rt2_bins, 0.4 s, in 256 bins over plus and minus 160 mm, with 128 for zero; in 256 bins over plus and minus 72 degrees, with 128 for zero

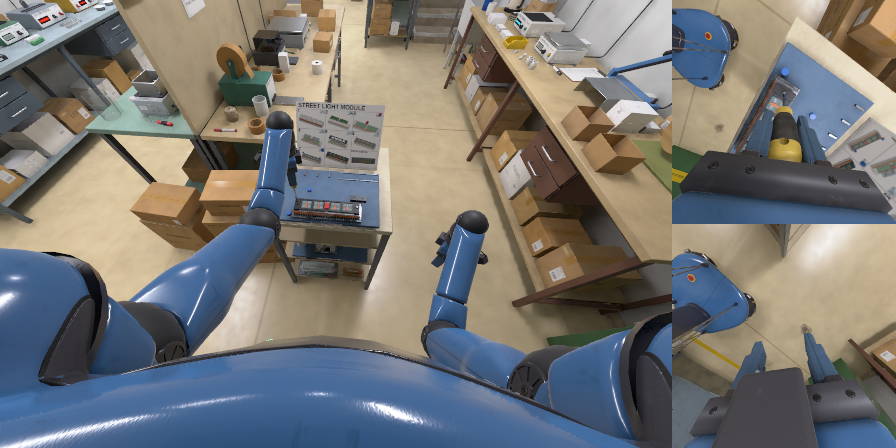R 466 -337 99, 0 0 -100, 83 -56 0, 56. L 678 229 223, -1 1 -100, 94 35 0, 33. Base. Camera 98 7 845, 53 5 -84, 9 -100 0

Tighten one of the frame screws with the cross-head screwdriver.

0 128 128 128 128 128 128 102 126 128 128 128 127 61 253 128 128 128
